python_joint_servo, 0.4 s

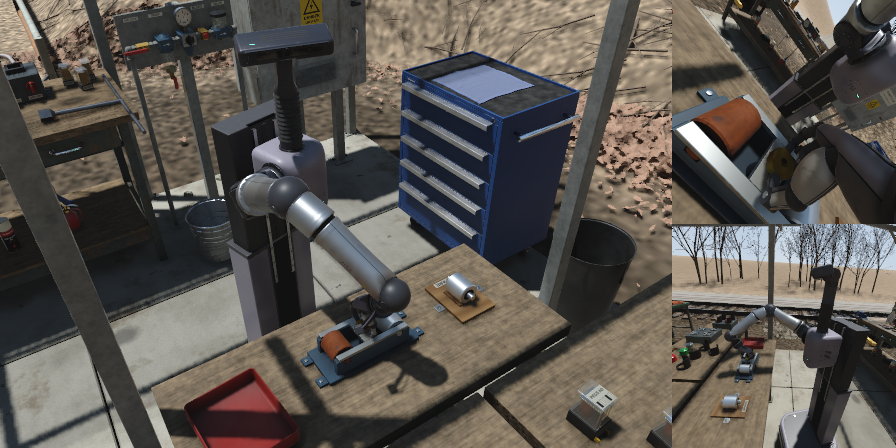R joints 125 17 15 75 -11 -89 -159, 462 -182 927, 0 1 -100, -97 26 0, 19, tips 14 17 91, 14 60 92, 5 37 53, -9 36 47. Torso joints 746. Base. Camera 1052 -826 1870, -58 56 -59, 72 69 -4
arm.servo_j([2.185, 0.289, 0.258, 1.303, -0.192, -1.552, -2.774])
arm.gripper.move(0.019)
arm.move_thumb(0.014, 0.017, 0.091)
arm.move_index(0.014, 0.060, 0.092)
arm.move_middle(0.005, 0.037, 0.053)
arm.move_ring(-0.009, 0.036, 0.047)
torso.move(0.746)
base.move(0.000, 0.000, 0.000)

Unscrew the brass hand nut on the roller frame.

arm.servo_j([2.215, 0.336, 0.202, 1.333, -0.039, -1.468, -2.583])
arm.gripper.move(0.024)
arm.move_thumb(0.013, 0.013, 0.091)
arm.move_index(0.013, 0.064, 0.092)
